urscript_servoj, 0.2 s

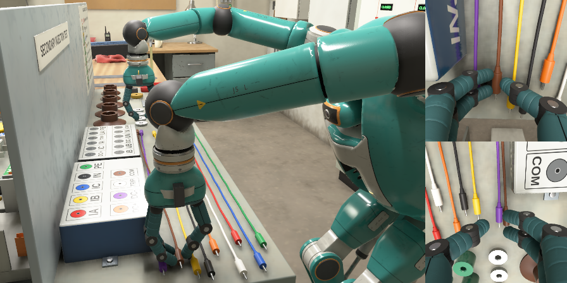R joints 121 70 -94 72 107 -83 26, 614 -321 869, -2 0 -100, 100 1 -2, 16, tips 0 -17 145, 12 16 147, -12 16 147. L joints 122 69 -104 79 108 -74 32, 599 301 819, -2 1 -100, -100 0 2, 7, tips 0 13 145, 12 -11 146, -12 -11 147. Torso joints 367. Base. Camera 667 805 1189, -22 -91 -34, -97 23 1
servoj([2.1042, 1.2193, -1.6412, 1.2642, 1.8612, -1.4526, 0.4597]) # right
rq_move(223) # right
set_thumb([0.000, -0.017, 0.145]) # right
set_index([0.012, 0.016, 0.147]) # right
set_middle([-0.012, 0.016, 0.147]) # right
servoj([2.1252, 1.2037, -1.8070, 1.3819, 1.8846, -1.2846, 0.5556]) # left
rq_move(240) # left
set_thumb([0.000, 0.013, 0.145]) # left
set_index([0.012, -0.011, 0.146]) # left
set_middle([-0.012, -0.011, 0.147]) # left
set_torso([0.367])
set_base([0.000, 0.000, 0.0000])

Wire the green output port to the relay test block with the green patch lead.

rq_move(222) # right
set_thumb([0.000, -0.018, 0.145]) # right
set_index([0.012, 0.017, 0.147]) # right
set_middle([-0.012, 0.017, 0.147]) # right
set_thumb([0.000, 0.014, 0.145]) # left
set_index([0.012, -0.012, 0.146]) # left
set_middle([-0.012, -0.012, 0.147]) # left
set_base([0.000, 0.000, -0.0001])
